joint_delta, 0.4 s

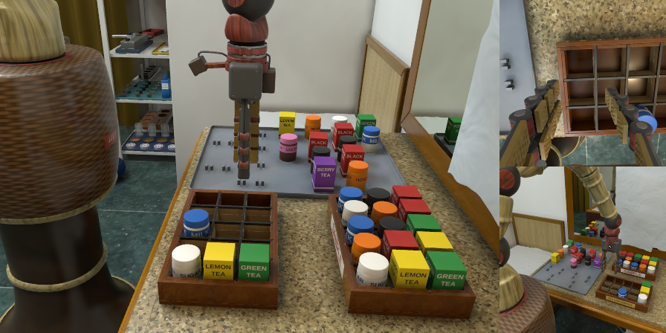R joints 20 21 37 89 0 33 -26, 553 -195 128, 0 0 -100, 10 -100 0, 55. Torso joints 266. Base. Camera 658 -889 459, -12 89 -44, 99 15 2

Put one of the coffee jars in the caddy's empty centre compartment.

R402536482456508524592500 B500500500
